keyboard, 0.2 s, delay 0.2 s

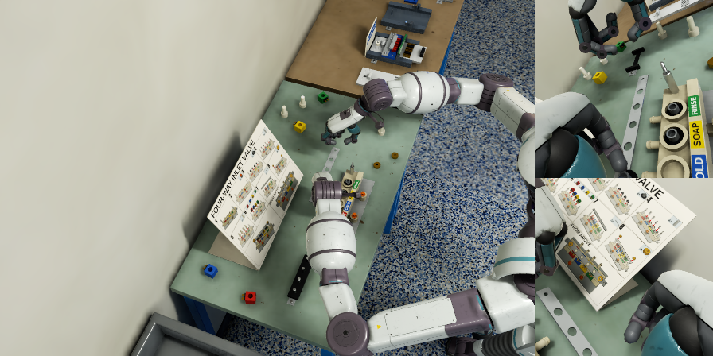R 146 1641 1298, -1 100 1, -100 -1 -1, 13, tips 24 35 133, 26 81 136, 8 55 93. L 79 1700 1098, -1 100 2, 16 2 -99, 1, tips 24 -41 133, 28 -70 136, 9 -55 82. Base. Camera 1772, -6 82 58, 100 7 0

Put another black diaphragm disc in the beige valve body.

R> a1 w5 L> d10 f9 w1 x1 thumb 0 -1 0 index 0 1 0
